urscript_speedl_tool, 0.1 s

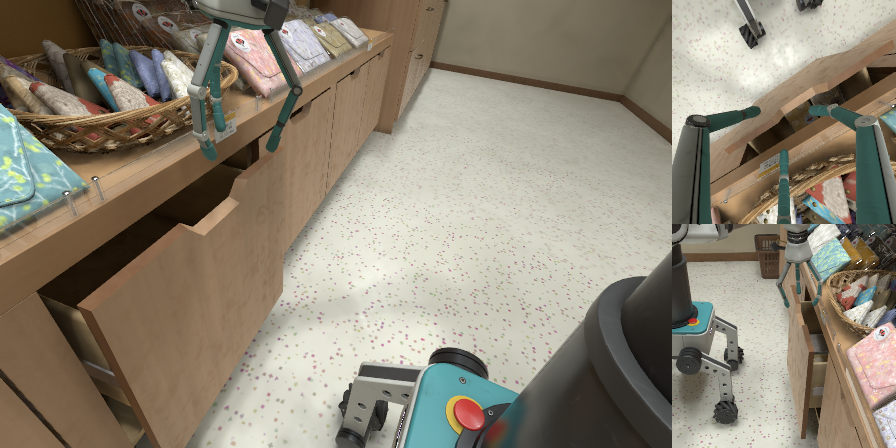R -118 203 446, -10 100 1, -99 -10 -13, 85, tips 0 -47 200, 43 25 200, -43 25 200. Camera 783, 6 60 80, 99 -10 0

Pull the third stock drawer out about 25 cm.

speedl(in_tool([0.056, 0.057, 0.117, -0.09, -0.10, 0.79]), a=5)
rq_move(145)
set_thumb([0.000, 0.040, 0.000])
set_index([0.019, 0.012, 0.000])
set_middle([-0.019, 0.011, 0.000])
